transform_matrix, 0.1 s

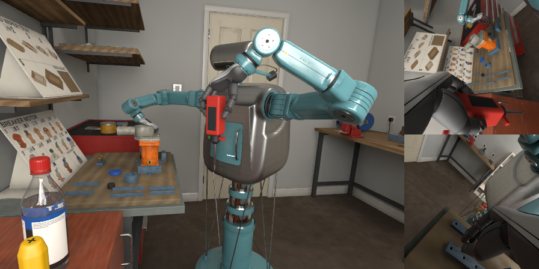R 298 -404 93, 1 0 -100, -83 56 0, 0, tips 15 38 124, 24 52 126, 7 55 125. L 459 270 325, 35 9 -93, -23 97 0, 36, tips 15 -20 124, 21 -72 126, 4 -72 126. Base. Camera 916 751 392, -64 -75 -19, -76 64 3
right matrix: -0.558 -0.830 0.005 0.298 -0.830 0.558 0.002 -0.404 -0.005 -0.003 -1.000 0.093; gripper: 0.000; thumb: 0.015 0.038 0.124; index: 0.024 0.052 0.126; middle: 0.007 0.055 0.125
left matrix: -0.906 -0.230 0.354 0.459 -0.214 0.973 0.085 0.270 -0.365 0.001 -0.931 0.325; gripper: 0.036; thumb: 0.015 -0.020 0.124; index: 0.021 -0.072 0.126; middle: 0.004 -0.072 0.126
base: 0.000 0.000 0.000

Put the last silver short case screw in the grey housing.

right matrix: -0.695 -0.719 0.016 0.309 -0.719 0.695 0.004 -0.389 -0.014 -0.009 -1.000 0.140; thumb: 0.015 0.041 0.123; index: 0.023 0.049 0.125; middle: 0.006 0.054 0.125
left matrix: -0.906 -0.230 0.355 0.458 -0.214 0.973 0.085 0.270 -0.365 0.001 -0.931 0.326; gripper: 0.021; thumb: 0.017 -0.046 0.117; index: 0.020 -0.053 0.120; middle: 0.004 -0.065 0.124
